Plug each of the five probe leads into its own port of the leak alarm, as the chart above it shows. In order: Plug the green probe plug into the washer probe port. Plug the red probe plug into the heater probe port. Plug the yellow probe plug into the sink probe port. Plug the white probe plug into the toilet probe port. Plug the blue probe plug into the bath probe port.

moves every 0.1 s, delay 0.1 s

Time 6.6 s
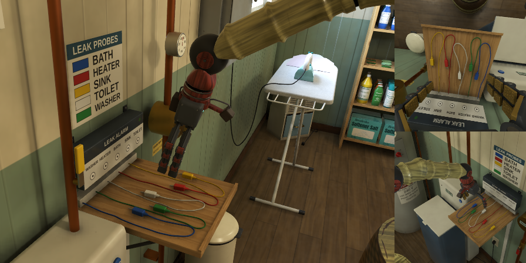C526 R495614446474596512472505404132e602499408

R496500506
R500500501500501502500
hold
hold
hold
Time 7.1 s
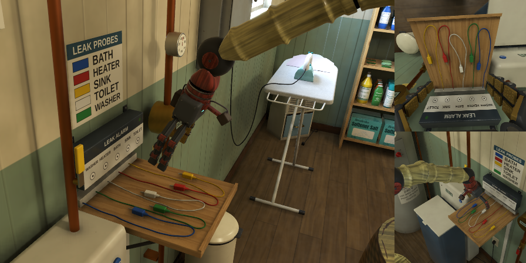C526 R493614448468594512464500407132e603499408

R502498500
hold
R503497500
R503497500
hold
hold
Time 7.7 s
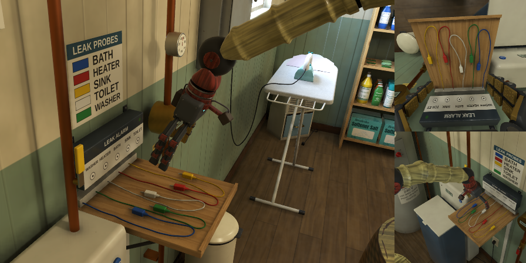C526 R494613448468594512464500407132e603499408

hold
R502510493500499500460
R503523485499499500460
R503536478499498499460
R502539475
R503538477500498500460
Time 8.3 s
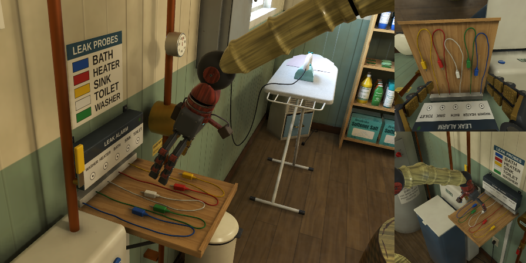C526 R494625441469594511466500406127e599503407

R503528482500498500460
R503514491500498500460
R502503497500499501460
R502498501499500501460
R501498501499500500460
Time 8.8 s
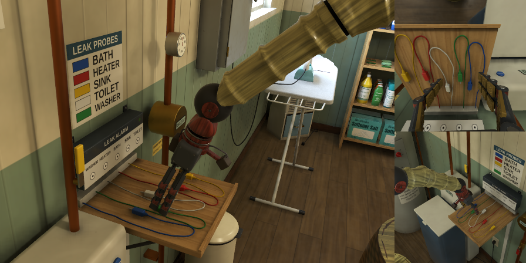C526 R495635434468594511468500405079e596505406

R501498501500500500460
R501499501500500500460
R501498501500500500466
hold
R501498500
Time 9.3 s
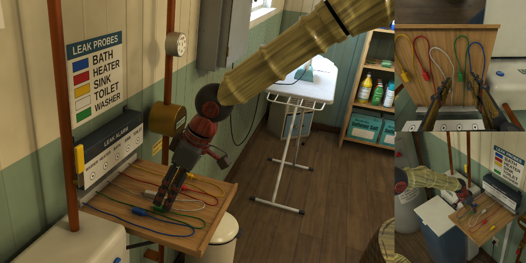C526 R494635435469594510468500405038e596505406

hold
R501500500
R500508501
R498515502
R497517502
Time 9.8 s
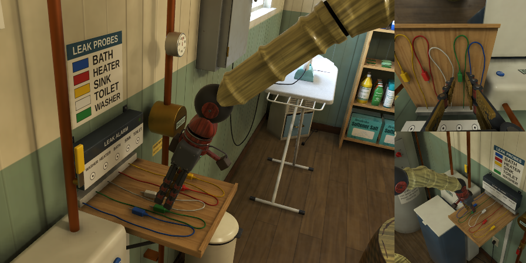C526 R494639435469594510468500405027e594507407

R498512502500500500500
R501506501
hold
hold
R501500501500500500473
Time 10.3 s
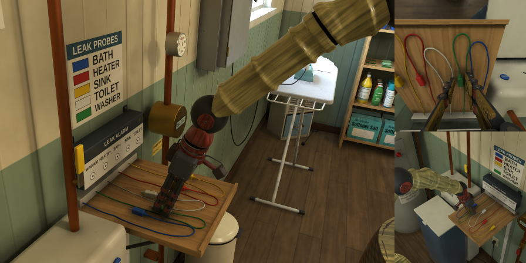C526 R493642435469595510468500405027e592509407

hold
hold
hold
hold
hold
hold
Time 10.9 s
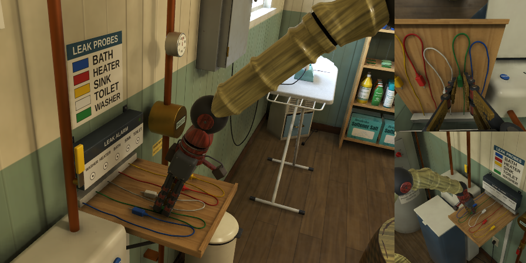C526 R493643435469595510468500405015e592509407

hold
hold
hold
hold
hold
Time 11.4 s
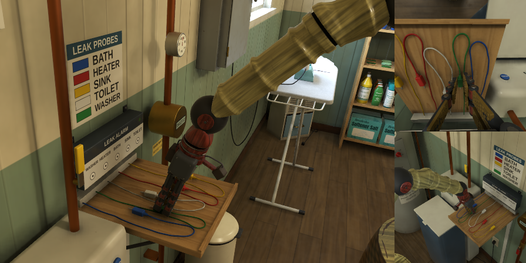C526 R493643435469595510468500405014e592509407

R501486501
R497473500
R484464498
R470466496500501500500
R457472495500502500500
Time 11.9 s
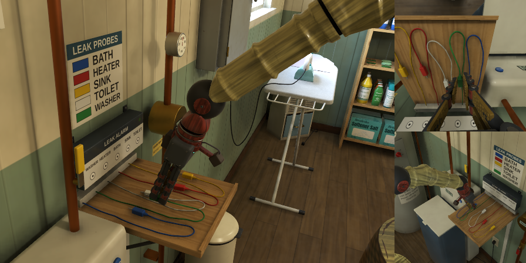C526 R484629434469595511467500405014e592506406

R451480494500502500500
R451485495500502501500
R455487498
R467490502500501501500
R479494504
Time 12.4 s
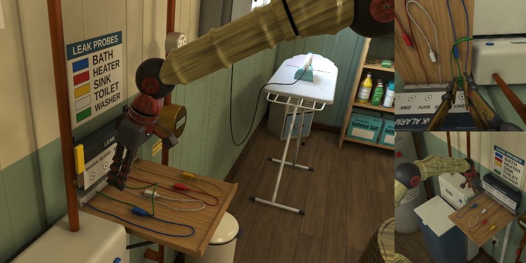C526 R461623434471595512465501406014e577514406

R491497504
R498498502
hold
hold
hold
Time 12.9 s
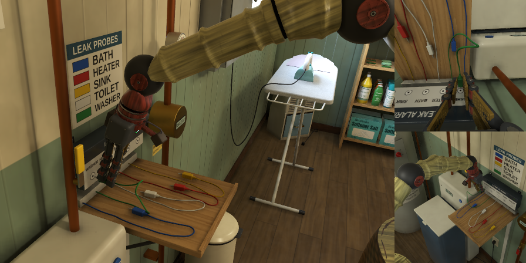C526 R459623434470595512465500406014e575516407

hold
R500498502
hold
hold
R502499501
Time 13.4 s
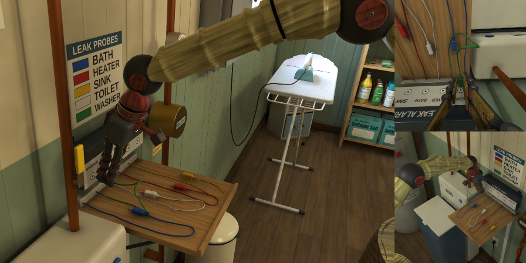C526 R458623434470595512465500406014e575516407

hold
R501498501
R499498502
R497498503
R496498503
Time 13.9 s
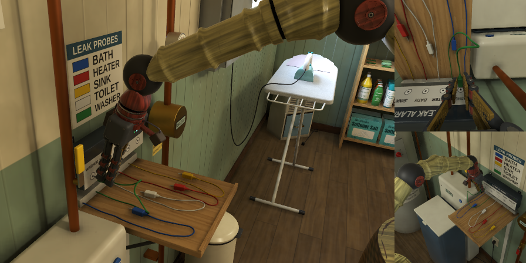C526 R458623435470595512465500406014e574516407

R496498503
R496498503500500501500
R496498503
R494498503
R493498504
